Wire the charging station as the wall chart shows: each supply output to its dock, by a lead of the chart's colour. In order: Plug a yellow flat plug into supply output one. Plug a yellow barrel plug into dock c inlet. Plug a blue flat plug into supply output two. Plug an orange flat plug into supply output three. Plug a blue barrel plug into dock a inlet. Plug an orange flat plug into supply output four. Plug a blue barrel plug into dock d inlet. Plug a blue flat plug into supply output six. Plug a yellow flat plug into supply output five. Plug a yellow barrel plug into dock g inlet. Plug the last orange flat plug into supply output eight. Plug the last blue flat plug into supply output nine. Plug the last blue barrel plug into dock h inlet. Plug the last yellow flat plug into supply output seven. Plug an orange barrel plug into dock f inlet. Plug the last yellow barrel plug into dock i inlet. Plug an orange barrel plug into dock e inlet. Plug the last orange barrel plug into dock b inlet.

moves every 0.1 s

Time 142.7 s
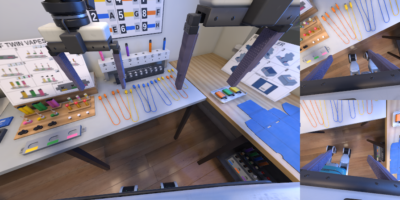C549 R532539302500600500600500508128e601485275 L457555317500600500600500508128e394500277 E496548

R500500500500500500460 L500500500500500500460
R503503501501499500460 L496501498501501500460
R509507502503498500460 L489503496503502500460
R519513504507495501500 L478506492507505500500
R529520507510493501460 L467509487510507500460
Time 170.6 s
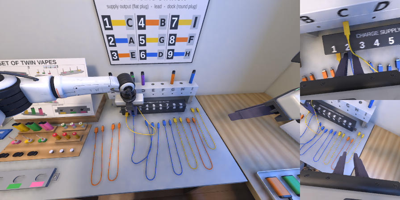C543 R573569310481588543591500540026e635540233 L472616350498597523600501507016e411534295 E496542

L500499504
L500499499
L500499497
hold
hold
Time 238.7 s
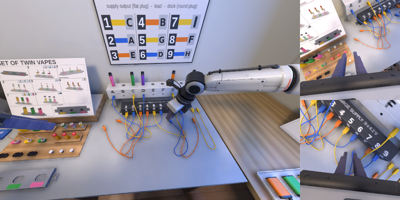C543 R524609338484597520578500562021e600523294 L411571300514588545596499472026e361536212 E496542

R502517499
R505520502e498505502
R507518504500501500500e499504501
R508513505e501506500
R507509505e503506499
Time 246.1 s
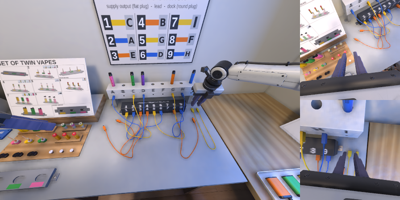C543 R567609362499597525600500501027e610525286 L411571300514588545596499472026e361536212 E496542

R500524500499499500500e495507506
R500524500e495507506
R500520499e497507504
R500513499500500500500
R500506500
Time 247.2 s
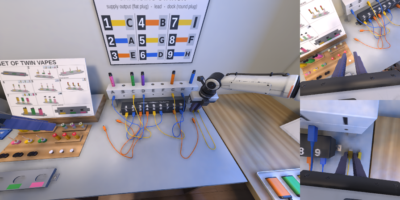C543 R567621362499597524600500502016e609529288 L411571300514588545596499472026e361536212 E496542

hold
R500501500
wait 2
R500494499
R500485497
R496474493
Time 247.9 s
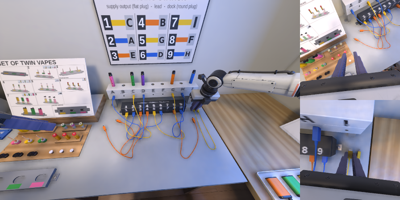C543 R566616361499597524600500502016e609528287 L411571300514588545596499472026e361536212 E496542

R491466487
R484464479500499500500
R476467472e503483493
R468475471499499500500e496482499
R461484472499498500500
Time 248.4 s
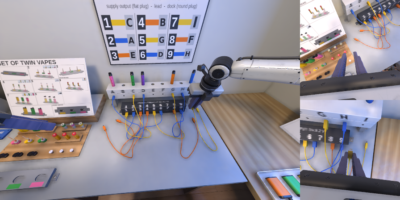C543 R554599348499597525600500504016e612519284 L411571300514588545596499472026e361536212 E496542

R454494477
R450502482500499500500
R450509490500499500500
R453515497e465499524
R464521504500498501500
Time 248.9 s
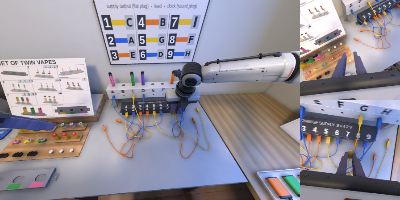C543 R527603341499597525600499506016e596517295 L411571300514588545596499472026e361536212 E496542

R478527510
R491528515
R500524516
R503515513
R502507508
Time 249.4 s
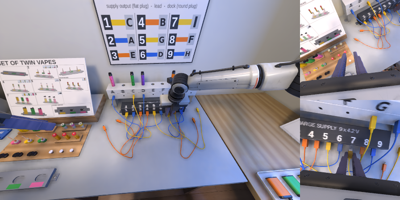C543 R524615348498597525600500507016e589524300 L411571300514588545596499472026e361536212 E496542

R501503504
hold
hold
hold
R500500503501499500500
R500500506
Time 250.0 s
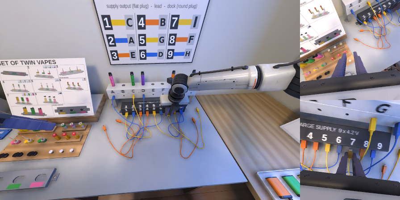C543 R524615350498597526600500508016e589525300 L411571300514588545596499472026e361536212 E496542

R500500508501500500500
R499500510
R499500511
R499499514
R499499515
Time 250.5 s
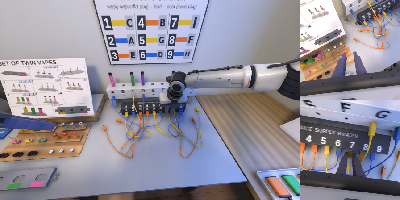C543 R524616353499597523600499508016e587526302 L411571300514588545596499472026e360536212 E496542

R499499515
R499499505
R500499499e503494498
R500499498e503495498
hold
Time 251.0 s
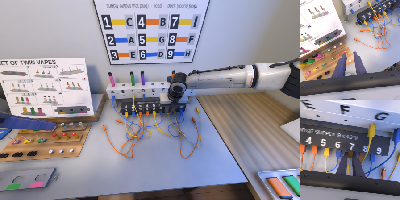C543 R524616353498596526600500507016e587525301 L411571300514588545596499472026e361536212 E496542

hold
hold
R500498498500500500510
hold
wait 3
R500500500
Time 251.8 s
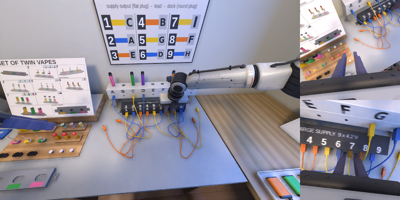C543 R524615352498596526600500507026e588525301 L411571300514588545596499472026e361536212 E496542

R500500500
R500495497
R501487494
R502477490
R506469487500500500503
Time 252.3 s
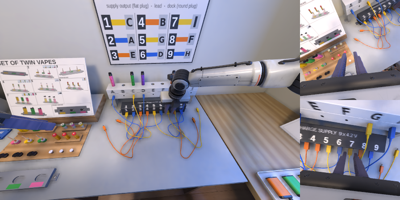C543 R525609350498596526600500507026e590522299 L411571300514588545596499472026e361536212 E496542

R516471486
R528478486499501500500e528487481
R541487488499502500500e534493476
R549496490499502500500e538501472
R551504492499502500500e535506472
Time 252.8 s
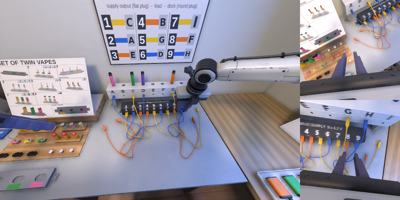C543 R543599343498596526600500505029e607517288 L411571300514588545596499472026e361536212 E496542

R547509494500503499500
R538515496
R528518498500502500500
R517516499
R508511499
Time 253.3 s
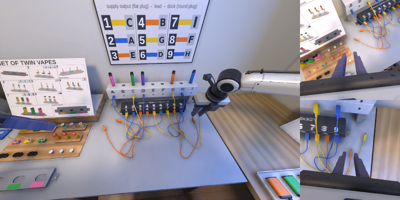C543 R561607341499596526600501502029e618523277 L411571300514588545596499472026e360536212 E496542

R503505500
hold
hold
hold
R500509500499500499500
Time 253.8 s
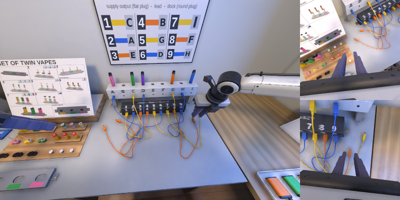C543 R562609341499596526600500501029e618524277 L411571300514588545596499472026e361536212 E496542

R501518501
R501522502
R500522501
R500518500
R500512500e499501502
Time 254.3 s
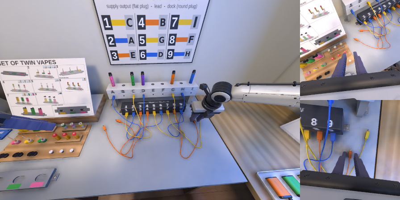C543 R562620341500597525600499501029e617528280 L411571300514588545596499472026e361536212 E496542

R500506500 Le501501502
hold
hold
R500500500500500500471
hold
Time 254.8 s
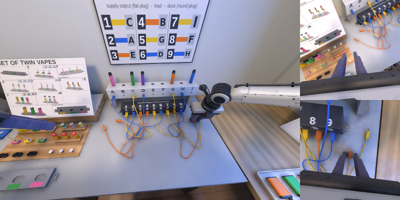C543 R562620341500597526600500501029e616528280 L411571300514588545596499472026e361536212 E496542

hold
hold
hold
hold
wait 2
R500493500
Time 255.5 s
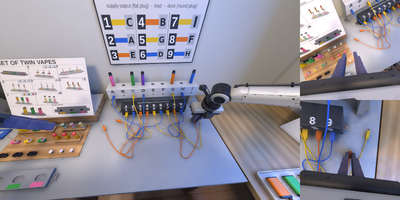C543 R562620341500597526600499501011e616528280 L411571300514588545596499472026e361536212 E496542

R499485499
R493473499e499487499
R486464500e495483502
R476462502499499500500e488482509
R466464504499498500500
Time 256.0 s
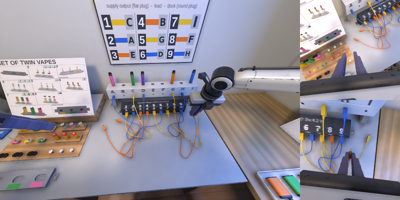C543 R554603342500597525600500503011e614521281 L411571300514588545596499472026e361536212 E496542

R458470509
R454479513500498500500
R453485520
R454489525e457492526
R456494529501498501500e456496524
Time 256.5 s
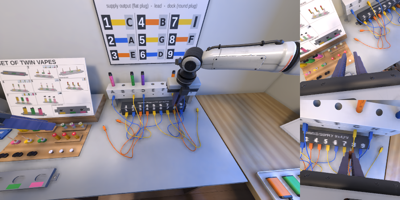C543 R529593352500597525600499505011e594514295 L411571300514588545596499472026e361536212 E496542

R461497532e459502520
R473502529501499500500
R483507524501499500500
R492507517
R498505510
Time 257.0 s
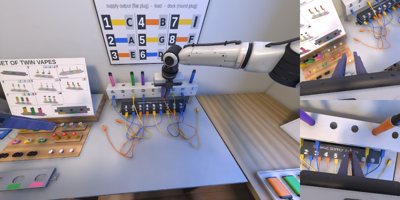C543 R517595365499597525600499507011e577518303 L411571300514588545596499472026e361536212 E496542

R500502505
hold
R500501500
hold
hold
hold
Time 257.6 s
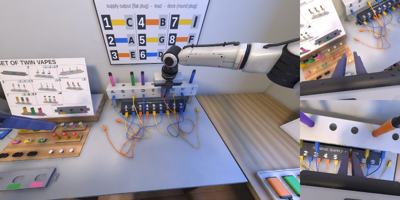C543 R517596365499597526600499507011e577518303 L411571300514588545596499472026e361536212 E496542

R500499502
R500499505500500501500
R500499507
R500500510
R500500512
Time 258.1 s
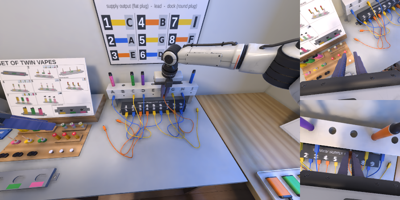C543 R517595368498597524600500507011e576519304 L411571300514588545596499472026e361536212 E496542

R500500513
R500500513
hold
R500500504
R501500499
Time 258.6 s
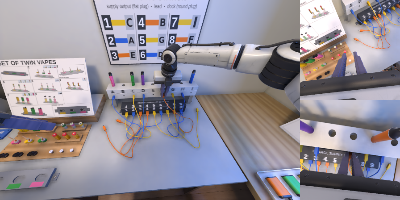C543 R517595369498597525600500507011e574520304 L411571300514588545596499472026e361536212 E496542

R501500498
hold
R500500498
hold
R500500498499500500510
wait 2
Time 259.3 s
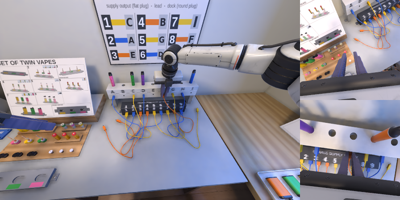C543 R517595369498597526600501507011e576520304 L411571300514588545596499472026e361536212 E496542

hold
hold
hold
R501499500
R501495498
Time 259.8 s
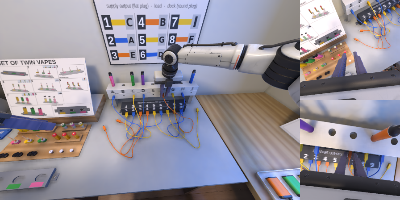C543 R517595368498597525600500507021e576520304 L411571300514588545596499472026e361536212 E496542

R503491497e502491498
R511487494500501500500
R521485491500503500505
R534489488500506500500
R545495488500508500500
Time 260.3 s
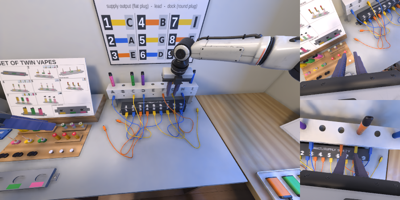C543 R529589364499597526600500500026e585515300 L411571300514588545596499472026e361536212 E496542

R551499490499508500500
R553502493499508500500e534499481
R554504496499509500500
R553506499500509499500
R548510500500508499500
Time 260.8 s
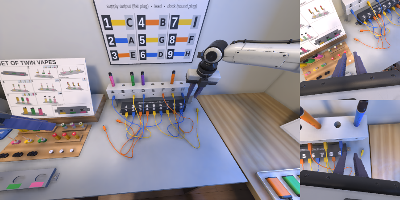C543 R558591362504597526599500484026e604516289 L411571300514588545596499472026e361536212 E496542

R540514500499507500500
R530519500499506500500e511506492
R522523501500506499500
R516524501501505499500
R513524500500504500500
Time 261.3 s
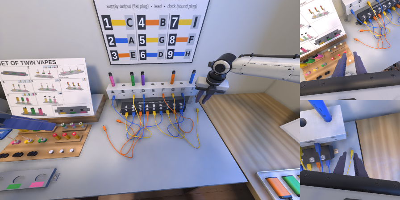C543 R572603362506597524596500474026e610521285 L411571300514588545596499472026e361536212 E496542

R509518500500503500500
R505512500500502500500
R502505500
R501501500
hold
hold
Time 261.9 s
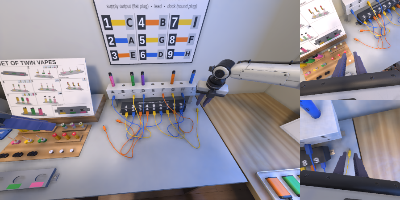C543 R575607362507597524596500471026e611524285 L411571300514588545596499472026e361536212 E496542

R500510500
R500520500
R500524500501499499500
R500524500
R499520500
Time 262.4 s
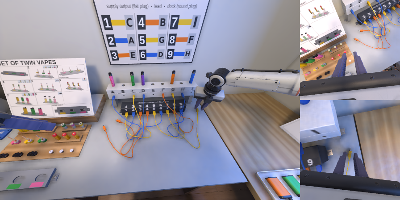C543 R575617362508597525596500472026e610528287 L411571300514588545596499472026e361536212 E496542

R500514500e497502503
hold
R500501501
R500500500
R500500500500500500474
R500500500
